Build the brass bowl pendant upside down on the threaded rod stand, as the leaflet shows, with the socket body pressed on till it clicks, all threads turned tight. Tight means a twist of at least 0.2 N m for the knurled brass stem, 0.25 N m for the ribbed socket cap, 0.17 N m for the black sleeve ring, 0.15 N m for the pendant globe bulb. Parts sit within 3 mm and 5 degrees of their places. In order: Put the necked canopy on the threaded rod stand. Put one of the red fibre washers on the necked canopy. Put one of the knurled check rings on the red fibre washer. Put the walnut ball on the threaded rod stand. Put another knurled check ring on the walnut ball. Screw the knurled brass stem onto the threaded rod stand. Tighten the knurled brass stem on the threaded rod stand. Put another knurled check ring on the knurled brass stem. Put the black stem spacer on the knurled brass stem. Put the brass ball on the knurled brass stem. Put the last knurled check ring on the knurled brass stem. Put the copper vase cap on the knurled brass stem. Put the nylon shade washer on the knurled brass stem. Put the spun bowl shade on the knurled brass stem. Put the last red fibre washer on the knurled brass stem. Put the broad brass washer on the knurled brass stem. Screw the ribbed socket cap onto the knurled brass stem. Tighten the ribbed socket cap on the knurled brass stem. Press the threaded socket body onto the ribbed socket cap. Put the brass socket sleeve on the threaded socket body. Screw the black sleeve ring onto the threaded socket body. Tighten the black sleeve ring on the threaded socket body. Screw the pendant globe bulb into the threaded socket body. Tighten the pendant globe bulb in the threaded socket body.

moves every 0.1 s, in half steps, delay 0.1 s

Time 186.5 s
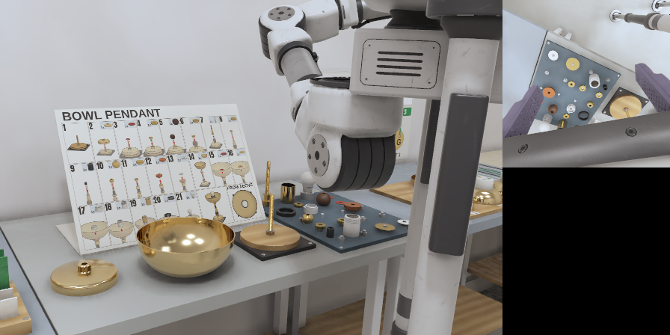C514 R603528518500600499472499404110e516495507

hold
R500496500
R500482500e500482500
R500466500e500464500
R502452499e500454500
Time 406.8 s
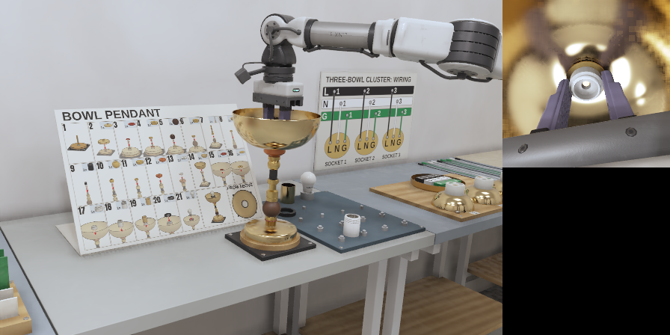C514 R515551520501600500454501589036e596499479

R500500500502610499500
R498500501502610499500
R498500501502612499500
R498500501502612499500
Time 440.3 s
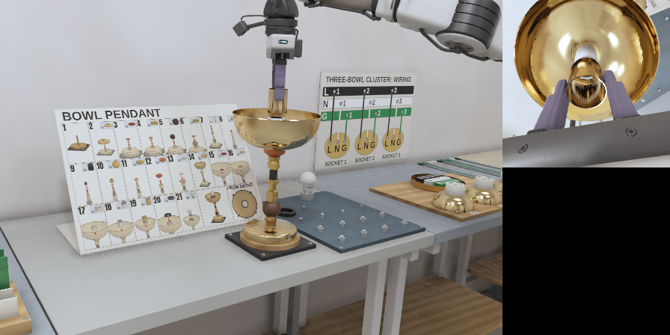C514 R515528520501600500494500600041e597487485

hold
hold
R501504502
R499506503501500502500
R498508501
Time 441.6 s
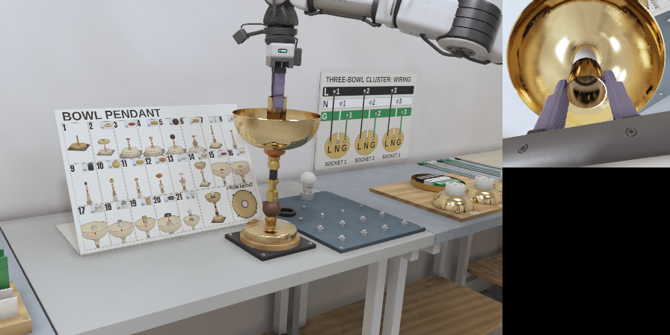C514 R515532520500600500494500600041e597489483

hold
hold
R500516500
R500534500
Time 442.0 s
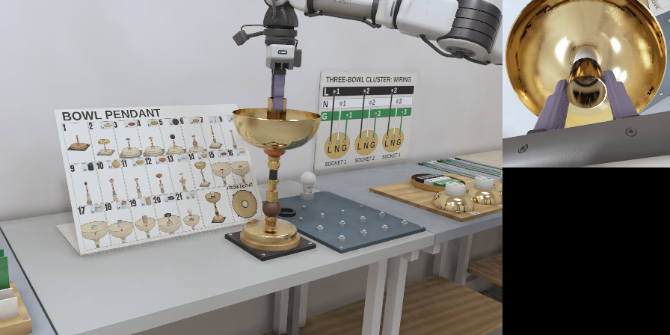C514 R515533520500600500494500600041e597489483

R500548500
R502550499500500500511
R500540500
R501528502
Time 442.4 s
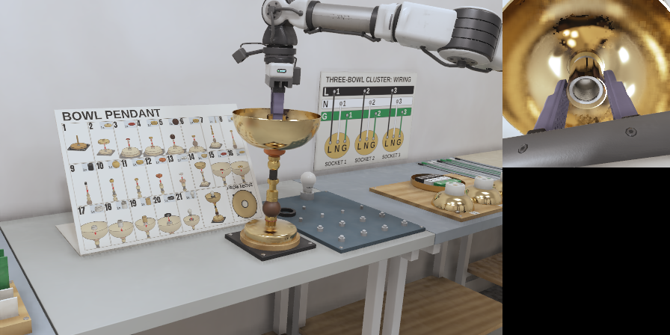C514 R515543520500600500494500600041e596493480

R501514502
hold
R500500500
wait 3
R500474500
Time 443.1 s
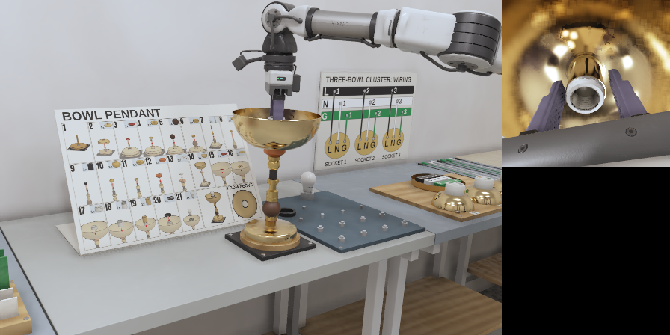C514 R515546520500600500494500600052e596495480

R501446502500500500512
R506430522500496500500
R512434545500490500500
R521458574500486500500
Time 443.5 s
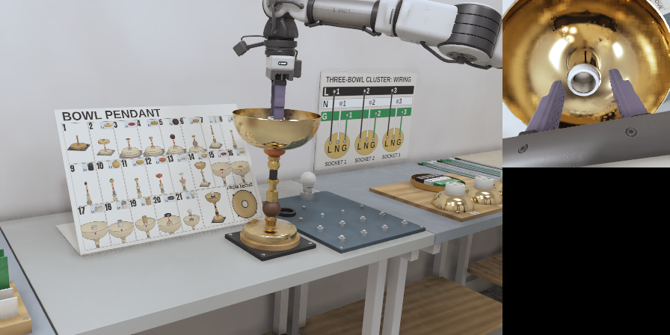C514 R515536522500600500493500600060e596491482

R527486593500484500500
R529502601500484500500
R527510602499484498500
R525530594499484498500
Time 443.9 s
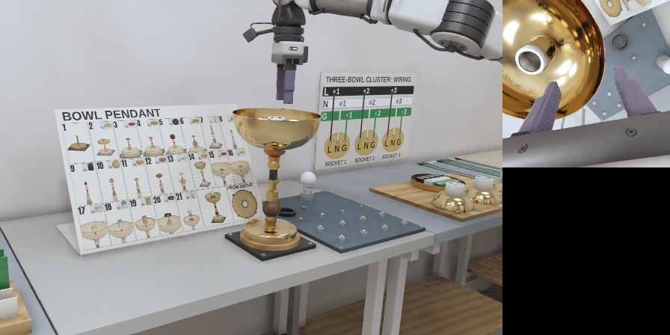C514 R521531540500600500481500598064e595487489

R523556580500484500500
R516582559500484500500
R513594542500484500500
R510602531500482500500
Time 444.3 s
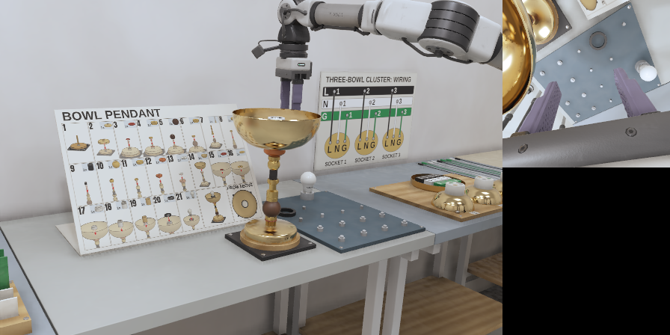C514 R525542558500600500469501595064e592490496

R507604525501482502500
R506604517503484501500
R502606510502484499500
R501606506500484500500
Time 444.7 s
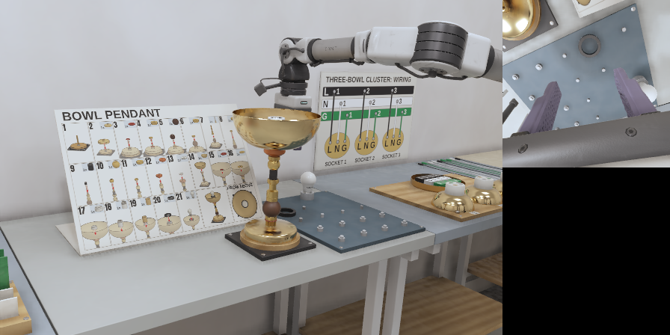C514 R527565563500600500457500590064e589500496

R503606505500484500500
R503604505500484500500
R502598504501484502500e493560508
R501580502501488502500e497548503
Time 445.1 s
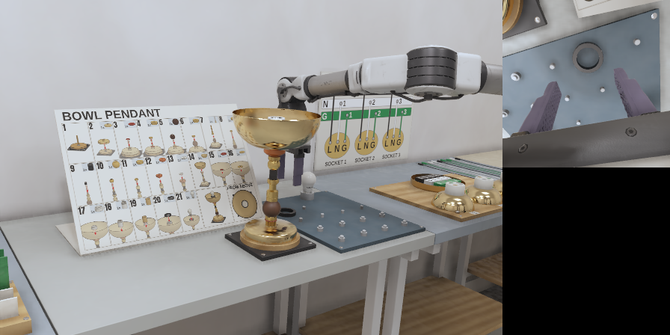C514 R527588564501600500446501584064e587511498

R500558500500492500500
R500528500
R501510502
hold
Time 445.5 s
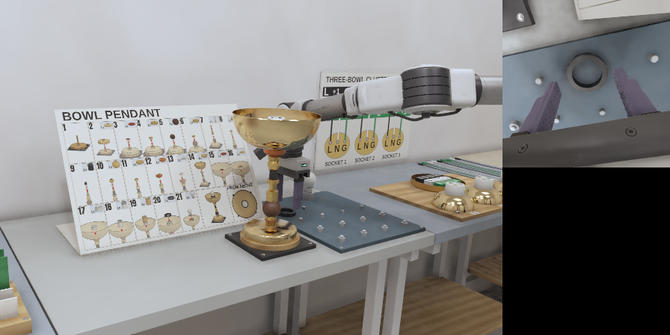C514 R527601564501600500441501581064e586519500

hold
R497510499
R495522498
R497524499
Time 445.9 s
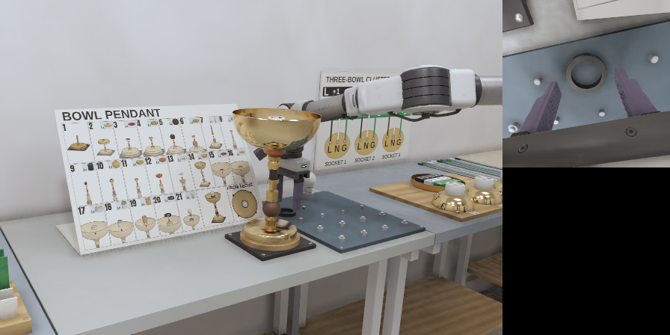C514 R527602565500600500441501581064e586519500

R501520502
R500512500
hold
hold
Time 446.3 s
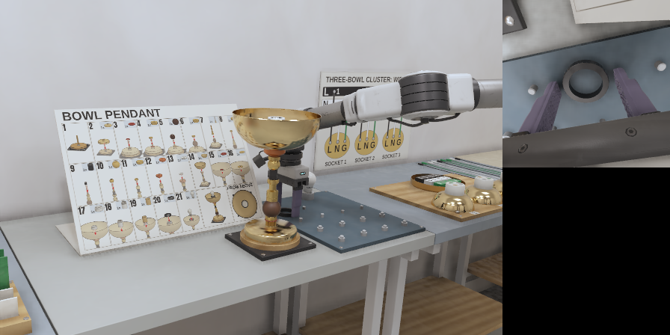C514 R527606565501600500441501581064e586522501

R500500500500500500460
R500500500500500500460
R500500500500500500460
hold
R500500500500500500460
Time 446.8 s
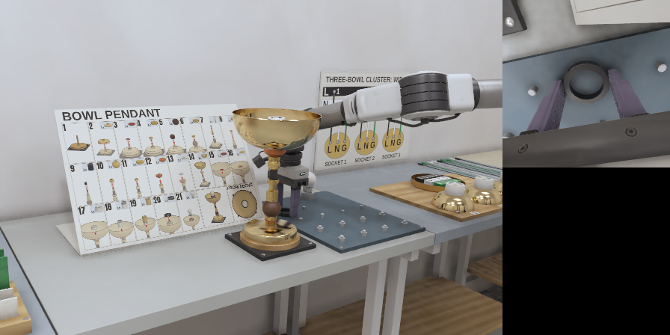C514 R527606564501600500441501581051e586522501

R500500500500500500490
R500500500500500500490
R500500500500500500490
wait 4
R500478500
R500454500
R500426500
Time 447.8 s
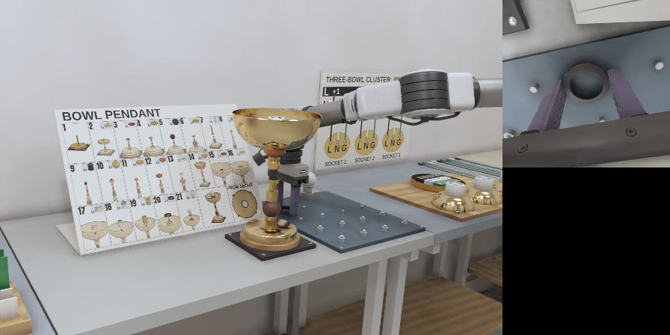C514 R527603564500600500441501581051e586521500

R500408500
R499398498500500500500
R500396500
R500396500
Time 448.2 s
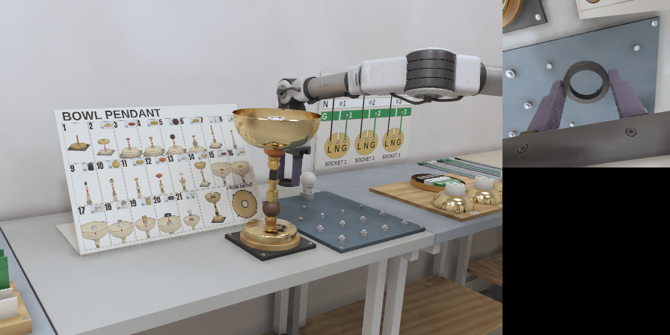C514 R527583564500600500441500581052e587511498

R499398498
R499408498500494500500
R498418496500484500500
R497428488499476498500
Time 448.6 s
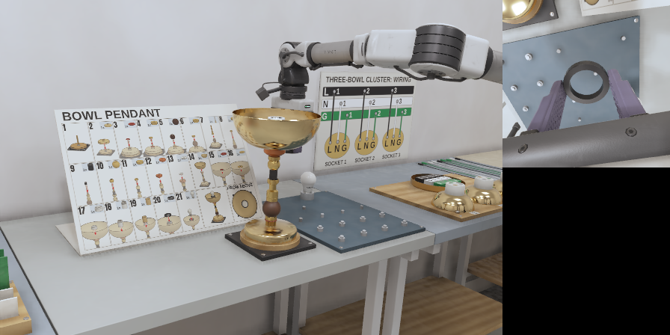C514 R527560564500600500437500577051e589497497

R493434481499468498500
R493436475500466500500
R492436473498464501500
R491438471500464500500
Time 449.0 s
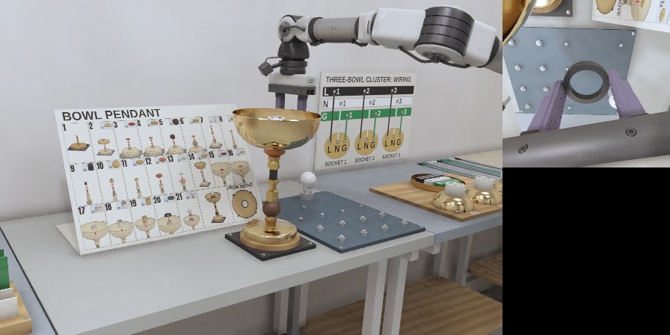C514 R525546559500600500419500559051e591490496

R492438473500466500500
R493438470500466500500
R491442467497464499500
R487462453499464498500
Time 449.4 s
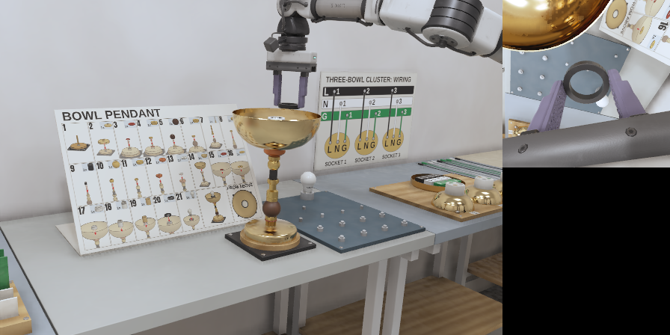C514 R524534554500600500408500539051e594485496

R484484441500466500500
R483498433500466500500
R483500433498466501500
R481500434498464501500
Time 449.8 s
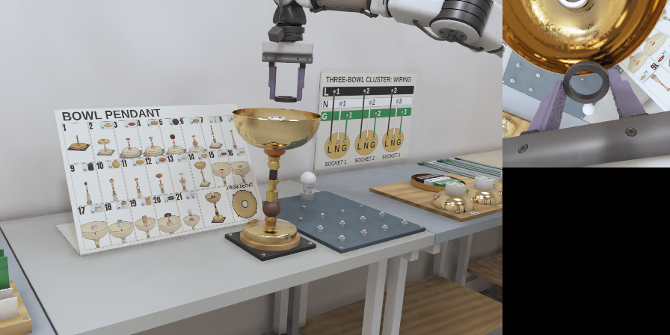C514 R520530539500600500401500511051e596482491

R481500434500464500500
R483502433500466500500
R483504435498466501500
R485514448498470501500
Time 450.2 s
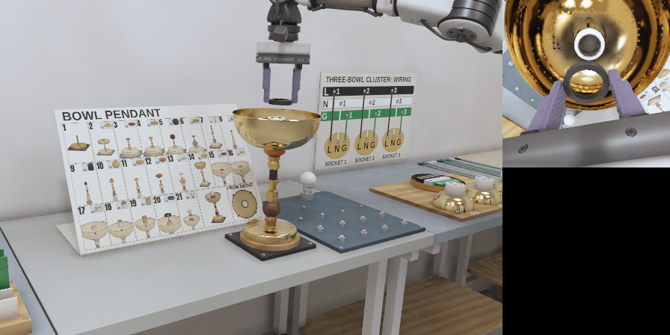C514 R517530526500600500401500487051e598483487

R490524465500476500500
R494520483500486500500
hold
hold
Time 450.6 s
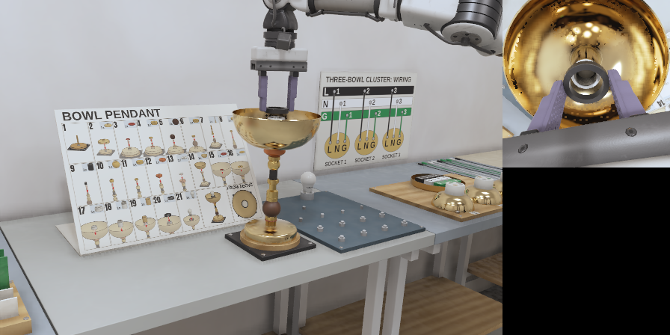C514 R515534520500600500404500472051e598484484

R500500500500500500500
hold
R502502499
R502506499
R500508500
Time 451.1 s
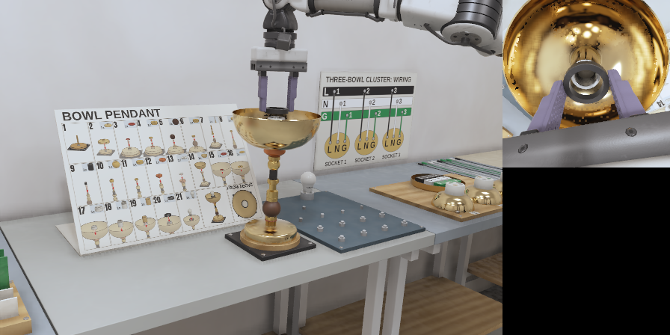C514 R515534520500600500404500472051e598484484

R500510500
R501510502
R500510500
R500510500
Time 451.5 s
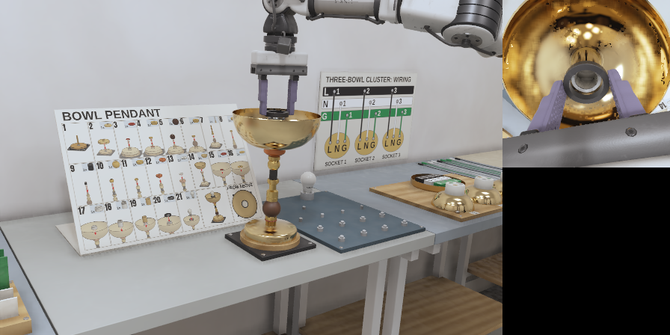C514 R515536520500600500404500472051e598485483

R500512500502500499500
R501512502
R500500500500500500500
hold
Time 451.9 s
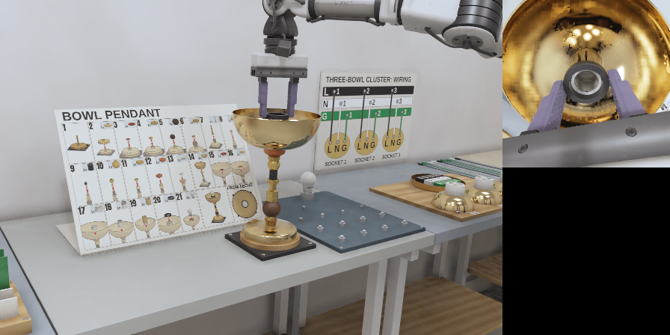C514 R515537520500600500404500472051e598485483

hold
hold
hold
hold
R501500502499544498500
